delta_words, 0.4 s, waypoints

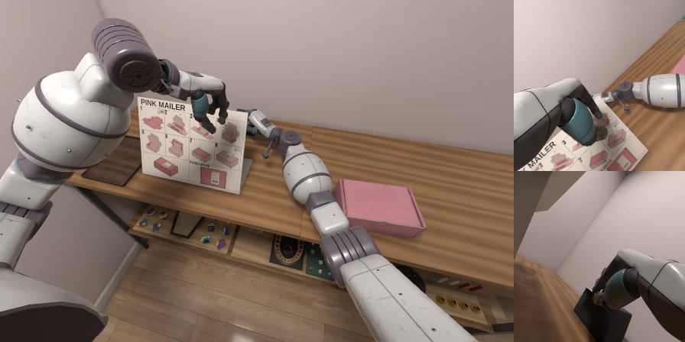R -55 552 767, -55 57 61, -38 -82 42, 0, tips 21 47 153, 30 65 155, 6 68 155. L -112 328 465, 8 99 11, -54 14 -83, 8, tips 21 -37 153, 24 -78 155, 9 -54 93. Base. Head 14 49. Camera 637, 0 75 66, 100 0 0

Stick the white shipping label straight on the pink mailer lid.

R left 1 up 15 near 7 tipaway 0 open 1t501510497i500493498m500497499 L right 0 tipaway 0 open 1t500501500i500500500m500500499 B500500500
